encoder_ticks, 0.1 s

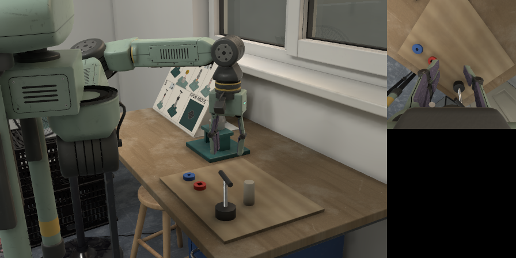R joints -95 106 76 123 69 94 90, 555 196 129, 0 1 -100, 87 -50 -1, 54. Torso joints 618. Base. Camera 297 -806 540, 16 93 -33, 98 -18 -3
966,3250,2907,3445,2837,3113,3069,54,618,0,0,2048

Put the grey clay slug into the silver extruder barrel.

1037,3261,2915,3459,2826,3090,2958,54,618,0,0,2048
